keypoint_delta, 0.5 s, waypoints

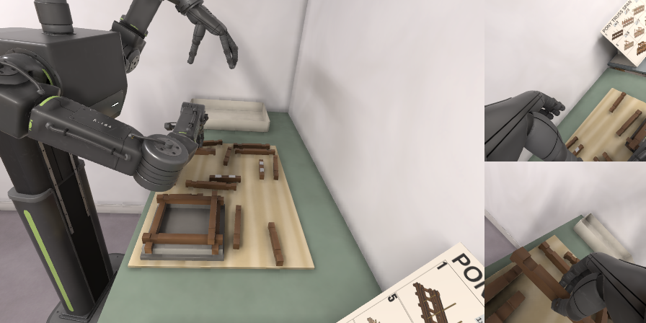R -153 480 854, 0 100 0, -14 0 99, 14, tips 13 26 105, 17 52 105, 3 52 105, -11 50 102, -23 48 91. L -63 128 652, 0 100 0, -99 0 13, 81, tips 13 10 103, 18 -89 104, 3 -90 105, -11 -90 102, -24 -88 86. Base. Camera 556, 4 52 85, 100 -8 0

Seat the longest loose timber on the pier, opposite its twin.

R488468339511499519489500478t500503499i500499500m500501500r500500500 L500500498501500501501500501 B500500500
